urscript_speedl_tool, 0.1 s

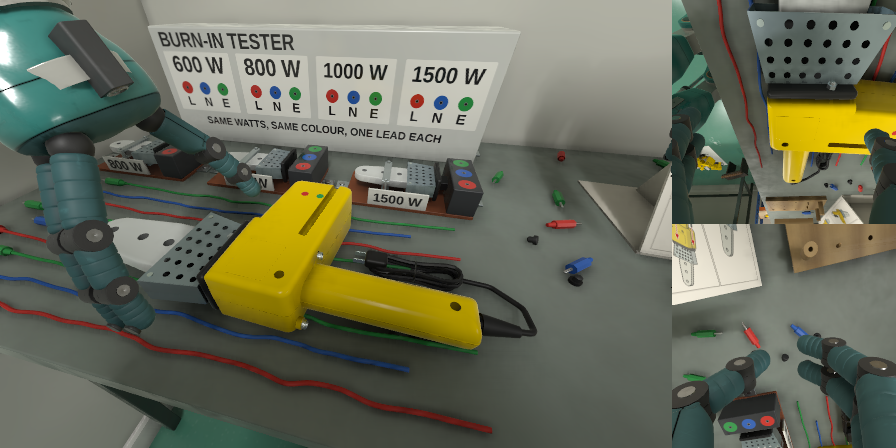R 332 104 224, 0 100 1, -39 1 -92, 21, tips 0 -20 145, 12 19 147, -12 19 146. L -113 143 160, 39 92 -9, 30 -3 95, 126, tips 0 75 145, 12 -74 147, -12 -74 147. Base. Head 14 40. Camera 248, 0 64 77, 100 0 0

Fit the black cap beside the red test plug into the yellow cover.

speedl(in_tool([-0.133, -0.001, 0.196, -0.02, 0.01, -0.35]), a=5) # right
rq_move(211) # right
set_thumb([0.000, 0.000, 0.000]) # right
set_index([0.000, 0.000, 0.000]) # right
set_middle([0.000, 0.000, 0.000]) # right
speedl(in_tool([-0.004, 0.001, 0.008, -0.03, -0.06, -0.24]), a=5) # left
rq_move(0) # left
set_thumb([0.000, 0.000, 0.000]) # left
set_index([0.000, 0.000, 0.000]) # left
set_middle([0.000, 0.000, 0.000]) # left
set_base([0.000, 0.000, 0.00])
set_head([0.00, 0.00])
